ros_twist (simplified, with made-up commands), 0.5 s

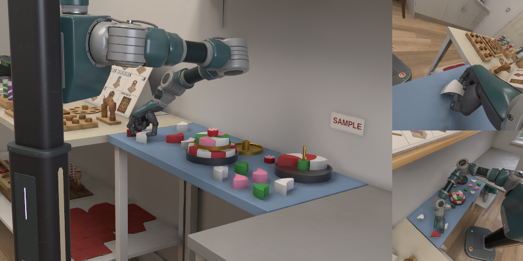R 448 50 811, -4 0 -100, -20 98 0, 13, tips 17 26 107, 17 65 108, 7 44 69, -10 41 62, -21 39 56. Base. Camera -1097 -1002 1307, 85 46 -24, 48 -87 3

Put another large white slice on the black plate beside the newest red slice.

twist: {linear: {x: -0.006, y: -0.054, z: 0.149}, angular: {x: -0.01, y: 0.01, z: -0.18}}
gripper: {position: 0.000}
thumb: {thumb_x: 0.002, thumb_y: 0.001, thumb_z: -0.001}
index: {index_x: 0.002, index_y: -0.002, index_z: 0.000}
middle: {middle_x: 0.000, middle_y: 0.000, middle_z: -0.007}
ring: {ring_x: 0.000, ring_y: 0.001, ring_z: -0.008}
little: {little_x: -0.002, little_y: 0.002, little_z: -0.007}
cmd_vel: {linear: {x: 0.000, y: 0.000}, angular: {z: 0.000}}
